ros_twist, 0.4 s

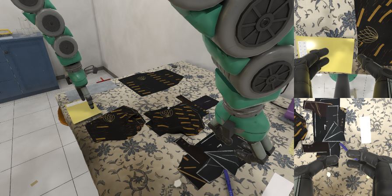R 798 -389 885, 33 7 -94, 20 -98 0, 14, tips 0 -17 130, 12 14 130, -12 14 131. L 528 95 821, 14 4 -99, 15 -99 -2, 61, tips 0 40 146, 12 -38 146, -12 -38 146. Camera 503 -536 1180, 37 77 -52, 90 -44 -1

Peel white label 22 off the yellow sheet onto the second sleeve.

right_twist: {linear: {x: 0.000, y: -0.001, z: 0.001}, angular: {x: 0.00, y: 0.00, z: 0.00}}
right_gripper: {position: 0.012}
right_thumb: {thumb_x: 0.000, thumb_y: 0.000, thumb_z: -0.003}
right_index: {index_x: 0.000, index_y: -0.002, index_z: 0.000}
right_middle: {middle_x: 0.000, middle_y: 0.000, middle_z: -0.001}
left_twist: {linear: {x: -0.021, y: 0.000, z: -0.057}, angular: {x: -0.07, y: 0.26, z: 0.00}}
left_gripper: {position: 0.062}
left_thumb: {thumb_x: 0.000, thumb_y: 0.000, thumb_z: 0.000}
left_index: {index_x: 0.000, index_y: 0.000, index_z: 0.000}
left_middle: {middle_x: 0.000, middle_y: 0.000, middle_z: 0.000}
